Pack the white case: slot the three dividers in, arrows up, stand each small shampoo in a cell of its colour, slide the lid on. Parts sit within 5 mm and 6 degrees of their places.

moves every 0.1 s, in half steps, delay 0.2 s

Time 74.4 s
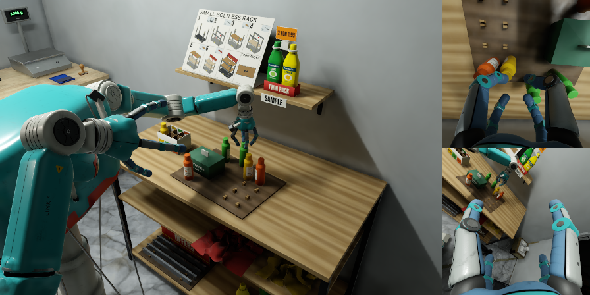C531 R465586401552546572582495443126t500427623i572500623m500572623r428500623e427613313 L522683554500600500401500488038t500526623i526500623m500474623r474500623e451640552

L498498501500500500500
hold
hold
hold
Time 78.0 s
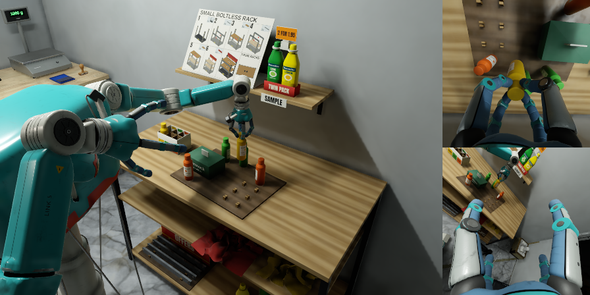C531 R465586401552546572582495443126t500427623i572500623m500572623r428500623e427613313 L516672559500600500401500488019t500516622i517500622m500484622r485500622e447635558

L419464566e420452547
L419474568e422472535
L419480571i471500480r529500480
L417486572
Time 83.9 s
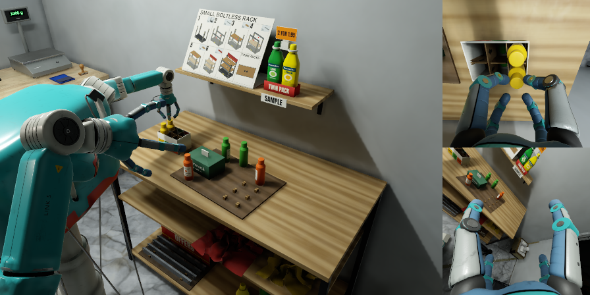C531 R465586401552546572582495443126t500427623i572500623m500572623r428500623e427613313 L430687632501600500401501488036t500525622i525500622m500476623r476500623e388629574

L520464430521500491500m500499500r499500500
L519478441528500487500
L518488446531500485500e447532466
L517490448533500484500e457548460
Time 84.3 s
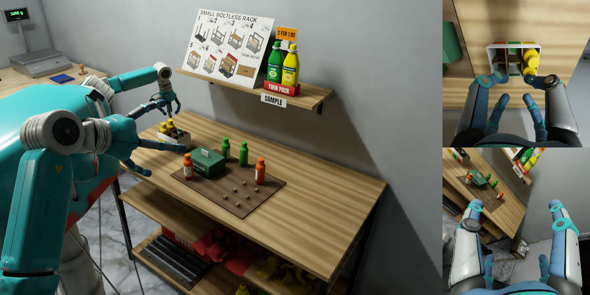C531 R465586401552546572582495443126t500427623i572500623m500572623r428500623e427613313 L435677619508598517401510489038t500526623i526500623m500474623r474500623e371629569

L518490446533500484500e462548459
L520492442533500484500
L524494429530500486500
L529494412524500488500
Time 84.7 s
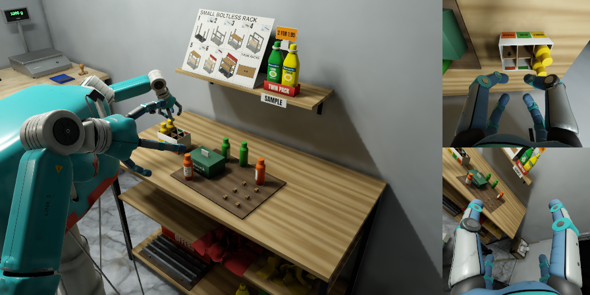C531 R465586401552546572582495443126t500427623i572500623m500572623r428500623e427613313 L439675607519589541403524493038t500526623i526500623m500474623r474500623e362638561

L536496401509500495500
L537498400493500503500
L537500409479500509500e553508524
L533502419470500514500e561500530
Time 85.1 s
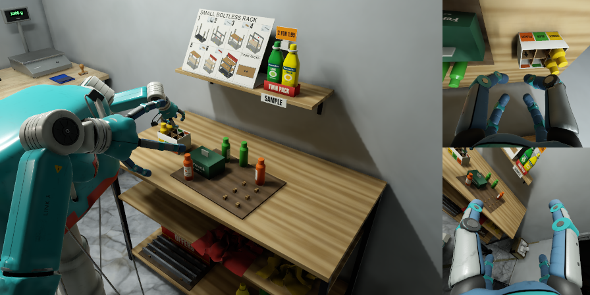C531 R465586401552546572582495443126t500427623i572500623m500572623r428500623e427613313 L447675587523585548404528495038t500526623i526500623m500474623r474500623e365645558

L527502432465502518500e562488535
L525502439465502518500e556472540
L521502444464500516500e550460539
L520504448464500516500e545456536
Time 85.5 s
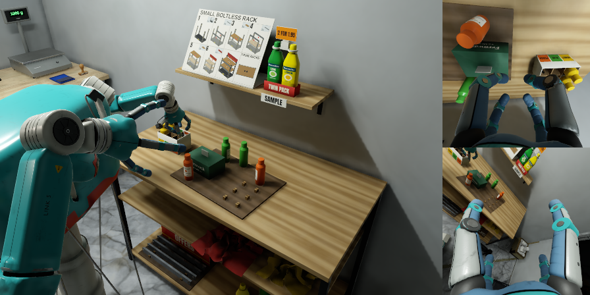C531 R465586401552546572582495443126t500427623i572500623m500572623r428500623e427613313 L453676572514595529402517491038t500526623i526500623m500474623r474500623e375644564

L521512444469500515500e545458530
L527520435473500511500e549464525
L523528443482500507500e540482514
L514534460
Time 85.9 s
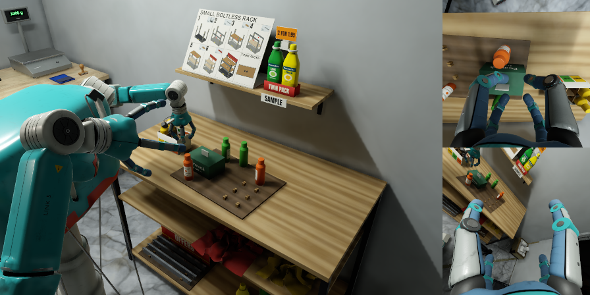C531 R465586401552546572582495443126t500427623i572500623m500572623r428500623e427613313 L457678559502600506401503488038t500526623i526500623m500474623r474500623e385635571

L506526479497502500500
hold
L500500500500500500500
hold
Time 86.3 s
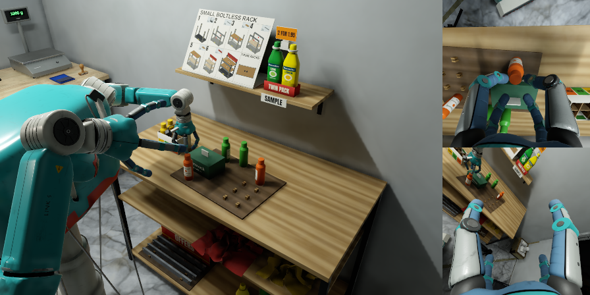C531 R465586401552546572582495443126t500427623i572500623m500572623r428500623e427613313 L460685552500600500401500488038t500526623i526500623m500474623r474500623e391634573

hold
L498508501
L500520500
L502532499
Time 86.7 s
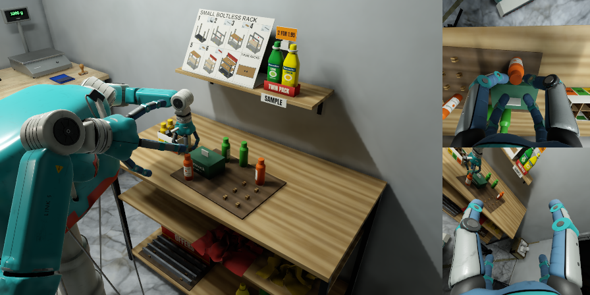C531 R465586401552546572582495443126t500427623i572500623m500572623r428500623e427613313 L460686552500600500401500488038t500526623i526500623m500474623r474500623e392634573

L503538500
L500534500
L500526500
L500514500
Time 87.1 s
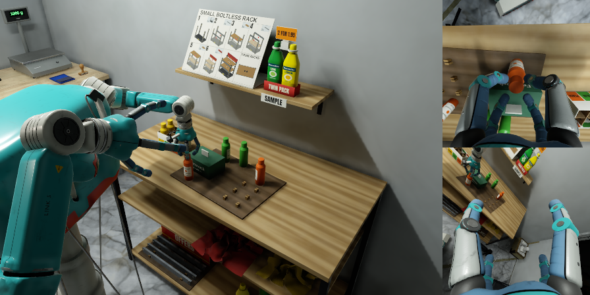C531 R465586401552546572582495443126t500427623i572500623m500572623r428500623e427613313 L461693552500600500401500488038t500526623i526500623m500474623r474500623e392637571

L500504500
hold
hold
hold
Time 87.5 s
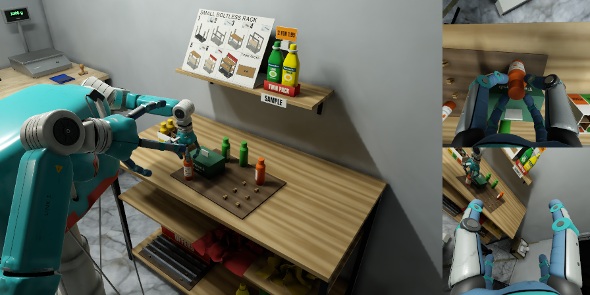C531 R465586401552546572582495443126t500427623i572500623m500572623r428500623e427613313 L461696552500600500401500488038t500526623i526500623m500474623r474500623e392638571

hold
L498498501t500495500i495500500m500505500r505500500
hold
Lt500495500i495500500m500505500r505500500
Lt500495500i494500500m500505500r505500500
Lt500495500i494500500m500505500r505500500
Lt500499499i498500499m500502499r502500499
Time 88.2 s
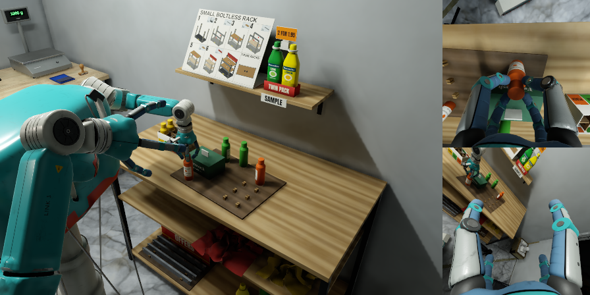C531 R465586401552546572582495443126t500427623i572500623m500572623r428500623e427613313 L461696552500600500401500488029t500521623i521500623m500478623r478500623e392638571

Lt500489495i484500492m500516492r516500492
Lt500482489i473500483m500526484r526500484
L500490500t500480489i472500482m500528483r527500483
L498470501t500484491i476500486m500523487r523500487
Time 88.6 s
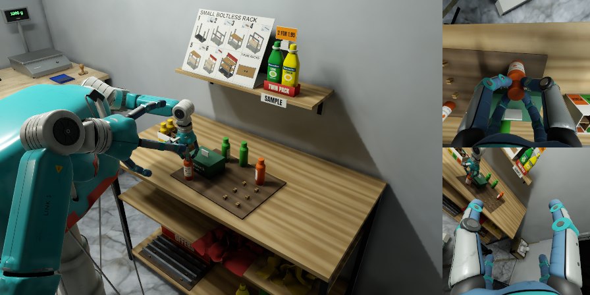C531 R465586401552546572582495443126t500427623i572500623m500572623r428500623e427613313 L461696552500600500401500488023t500518622i518500623m500482623r482500622e392638571

L497446505
L493422516i477500486
L487412531t500483490i475500484m500525485r524500485
L479416550t500481489i472500482m500527483r527500483
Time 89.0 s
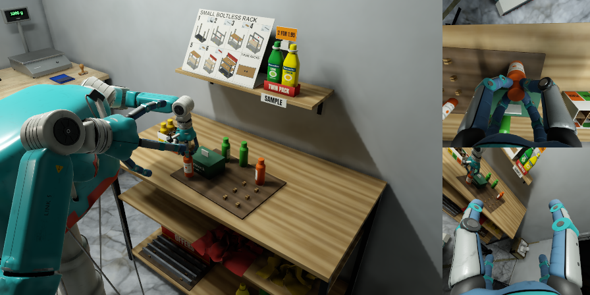C531 R465586401552546572582495443126t500427623i572500623m500572623r428500623e427613313 L461690552500600500401500488020t500516622i516500622m500483622r483500622e391636572

L476428569t500479487i470500479m500530480r530500480
L472442582
L468458591
L466470595m500529480r529500480
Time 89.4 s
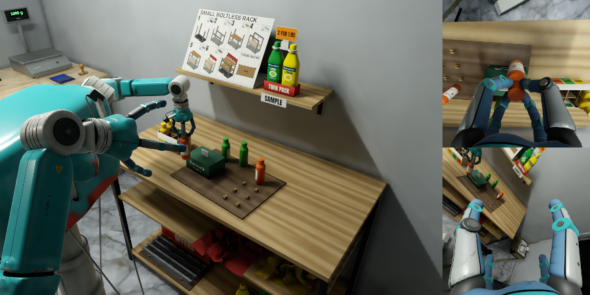C531 R465586401552546572582495443126t500427623i572500623m500572623r428500623e427613313 L456671565500600500401500488019t500516622i516500622m500483622r484500622e384626574

L466478597
L466484597
L467488596
L467490596i471500480m500529481r528500481
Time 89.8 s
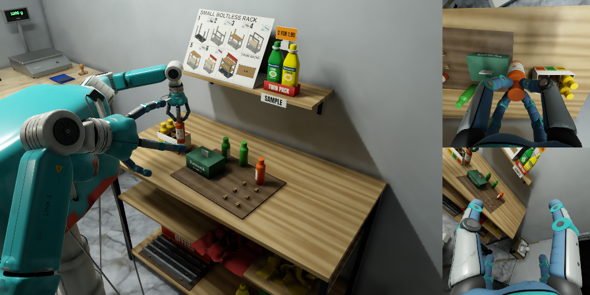C531 R465586401552546572582495443126t500427623i572500623m500572623r428500623e427613313 L449665586500600500401500488019t500516622i516500622m500483622r484500622e378623574

L469490589
L476492569
L484494547
L492496522
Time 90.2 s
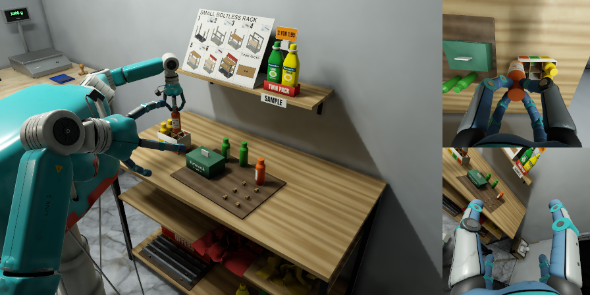C531 R465586401552546572582495443126t500427623i572500623m500572623r428500623e427613313 L443664604500600499401500488019t500516622i516500622m500483622r484500622e378621574

hold
L500496500502500499500
hold
L500504500
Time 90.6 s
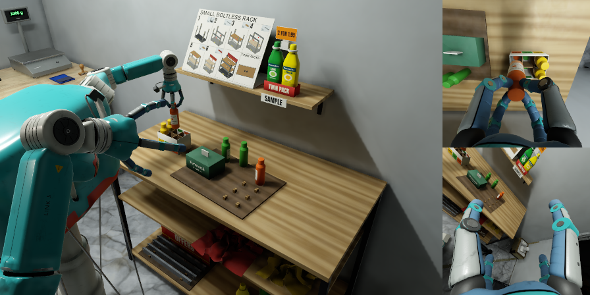C531 R465586401552546572582495443126t500427623i572500623m500572623r428500623e427613313 L441663610500600500401500488019t500516622i516500622m500483622r484500622e378619575

L501522502498500501500
L503540503498502501500
L501550502
L500548500500500500500
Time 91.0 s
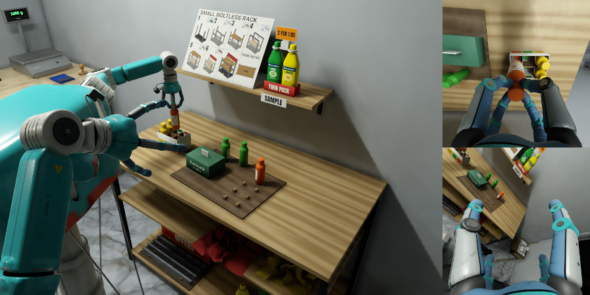C531 R465586401552546572582495443126t500427623i572500623m500572623r428500623e427613313 L441667610500600500401500488019t500516622i516500622m500483622r484500622e379621574

L499536498
L500524500
L500520500
L500518500
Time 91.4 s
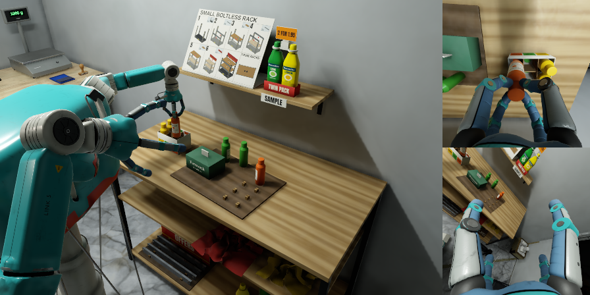C531 R465586401552546572582495443126t500427623i572500623m500572623r428500623e427613313 L441677610499600500401499489019t500516622i516500622m500483622r484500622e379625573

L498518501
L498524501
L500538500
L500552500
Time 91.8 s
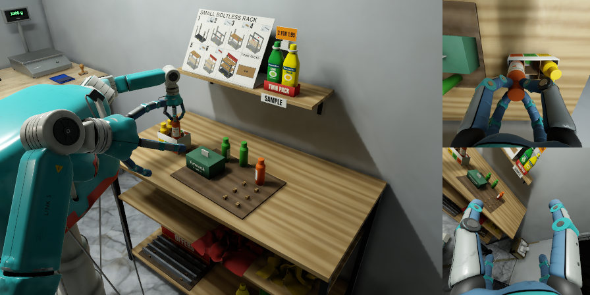C531 R465586401552546572582495443126t500427623i572500623m500572623r428500623e427613313 L441681610499600500401499489019t500516622i516500622m500483622r484500622e380627573

L500556500
L500550500
L500534500
L498520501
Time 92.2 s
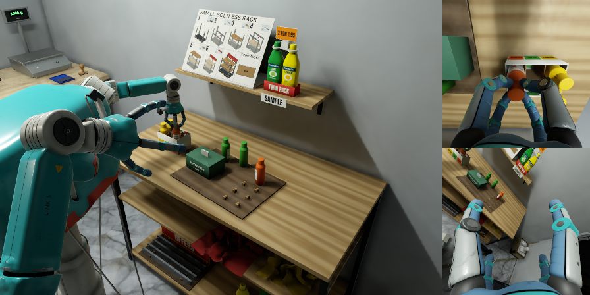C531 R465586401552546572582495443126t500427623i572500623m500572623r428500623e427613313 L441692610499600499401499489019t500516622i516500622m500483622r484500622e381632572

hold
L499500498
Li470501480m501529481r528501481
Li470501479m501529481r529501481
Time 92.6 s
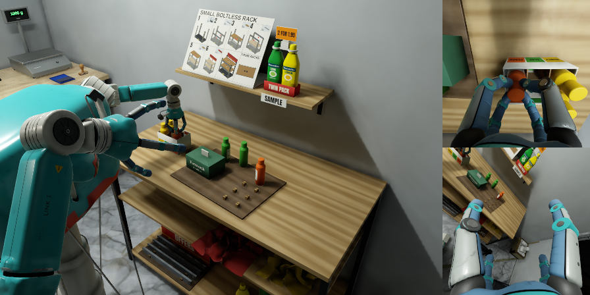C531 R465586401552546572582495443126t500427623i572500623m500572623r428500623e427613313 L441697610500600500401499489019t500516622i516500622m500483622r484500622e382634571

Lt500486492i479501488m500520489r520501489
Lt500497499i495500498m500505498r505500498
Lt500501500i501500500m500499500r499500500
L497498500t500502500i502500500m500498500r498500500
L497492500t500503500i503500500m500497500r497500500
L497472500t500505500i506500500m500495500r495500500
L505452496t500507500i507500500m500494500r494500500
L520446486t500505501r495500501
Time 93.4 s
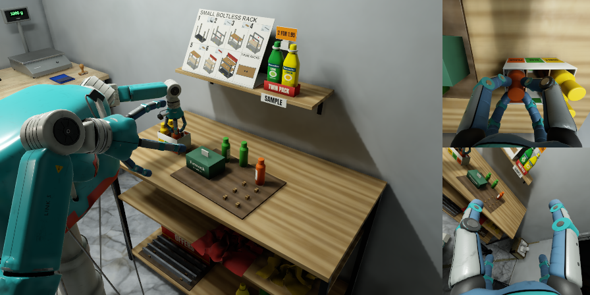C531 R465586401552546572582495443126t500427623i572500623m500572623r428500623e427613313 L441695610499600500401499489027t500520622i520500623m500479622r480500622e381633571

L540454473t500503501m500497501r496500501
L566470454t500502501m500498501
L581482442503500497500
L577488443513500487500
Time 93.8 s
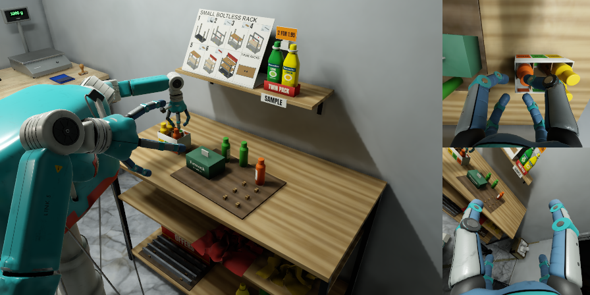C531 R465586401552546572582495443126t500427623i572500623m500572623r428500623e427613313 L447686606499600500401499489037t500525623i526500623m500475623r475500623e383630573

L565490450521500475500
L553492457523500471500
L550492460524500470500
L552494460524500470500
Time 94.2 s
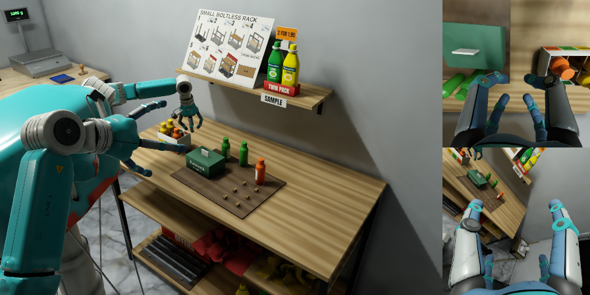C531 R465586401552546572582495443126t500427623i572500623m500572623r428500623e427613313 L464684594512599511401513490038t500526623i526500623m500474623r474500623e388633573

L556494457524500470500
L562494452524500470500
L571494445523500474500
L580492440515498483500
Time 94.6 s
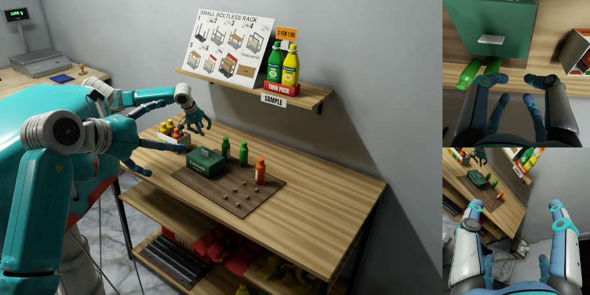C531 R465586401552546572582495443126t500427623i572500623m500572623r428500623e427613313 L478683584535588531408539495038t500526623i526500623m500474623r474500623e388641569

L589492438
L592492438495500507500
L590492440485502517500
L582492446478502523500
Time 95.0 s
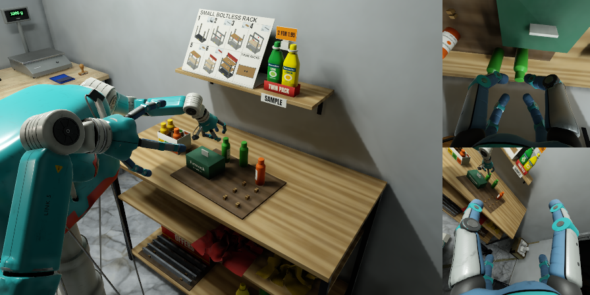C531 R465586401552546572582495443126t500427623i572500623m500572623r428500623e427613313 L497682571540584536410544497038t500526623i526500623m500474623r474500623e406646567

L575492452474500529500
L567492456474500529500
L564494458474500529500
L559496462474500529500
